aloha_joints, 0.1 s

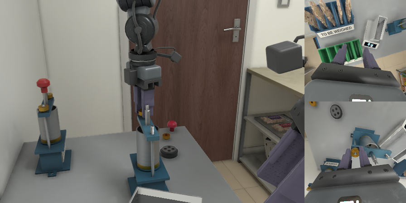R joints 79 19 -103 88 -73 -9 139, 465 -78 210, 0 0 -100, -34 94 0, 26. L joints 47 91 -72 127 -41 -17 -88, 392 369 284, 41 -19 -89, -42 -91 0, 50. Torso joints 558. Camera 588 614 496, -19 -92 -35, -98 21 -1
[0.827, 1.592, -1.265, 2.223, -0.721, -0.290, -1.542, 0.54, 1.382, 0.332, -1.796, 1.533, -1.280, -0.166, 2.420, 0.27, 0.558]

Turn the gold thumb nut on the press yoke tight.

[0.825, 1.590, -1.268, 2.220, -0.717, -0.292, -1.546, 0.54, 1.424, 0.318, -1.864, 1.537, -1.231, -0.128, 2.040, 0.43, 0.560]
